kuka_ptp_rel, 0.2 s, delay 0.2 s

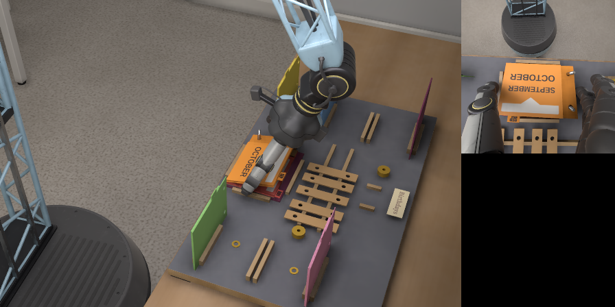R joints 10 80 16 81 -19 47 -71, 640 30 58, -43 6 -90, 12 99 1, 152, tips 0 -91 177, 30 105 171, 0 87 177, -30 106 171. Torso joints 852. Camera 867 -978 1002, -21 71 -67, 96 28 -1

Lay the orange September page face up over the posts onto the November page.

PTP_REL {A1 0.25, A2 -2.53, A3 -0.30, A4 1.20, A5 2.49, A6 -0.79, A7 4.48}
GRIP(143.4)
SET_thumb({thumb_x 0.0, thumb_y 4.8, thumb_z -1.1})
SET_index({index_x 0.0, index_y 8.4, index_z -7.2})
SET_middle({middle_x 0.0, middle_y -10.5, middle_z 0.1})
SET_ring({ring_x 0.0, ring_y 9.5, ring_z -7.2})
